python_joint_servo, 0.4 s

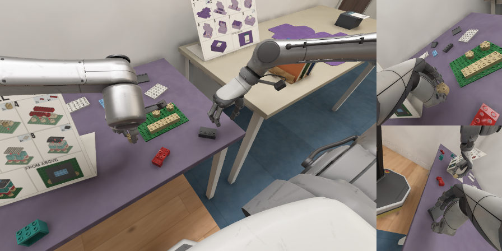R joints -3 101 -6 130 122 -51 -50, 408 -381 83, -2 0 -100, 24 97 -1, 42, tips 14 21 134, 26 80 136, 7 80 136, -11 43 71. L joints 99 24 -87 104 -118 87 -68, 517 -80 82, -1 0 -100, -99 -13 1, 23, tips 15 -30 134, 26 -70 135, 7 -69 135, -11 -47 60. Torso joints 580. Base. Camera 120 -45 535, 55 -35 -75, -54 -84 0
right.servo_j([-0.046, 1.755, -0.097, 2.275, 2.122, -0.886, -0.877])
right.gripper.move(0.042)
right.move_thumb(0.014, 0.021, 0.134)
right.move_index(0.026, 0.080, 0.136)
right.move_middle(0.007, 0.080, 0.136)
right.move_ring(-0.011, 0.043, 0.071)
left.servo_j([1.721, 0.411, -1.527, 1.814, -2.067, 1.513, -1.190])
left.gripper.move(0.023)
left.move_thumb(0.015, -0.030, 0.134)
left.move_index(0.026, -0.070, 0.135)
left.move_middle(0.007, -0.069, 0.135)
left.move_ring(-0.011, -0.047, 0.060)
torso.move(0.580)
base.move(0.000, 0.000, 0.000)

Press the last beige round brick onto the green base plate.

right.servo_j([-0.047, 1.755, -0.097, 2.275, 2.123, -0.885, -0.877])
right.move_thumb(0.014, 0.022, 0.134)
right.move_index(0.026, 0.081, 0.136)
left.servo_j([1.703, 0.319, -1.521, 1.466, -2.073, 1.340, -1.481])
left.gripper.move(0.008)
left.move_thumb(0.016, -0.057, 0.124)
left.move_index(0.024, -0.056, 0.131)
left.move_middle(0.006, -0.057, 0.130)
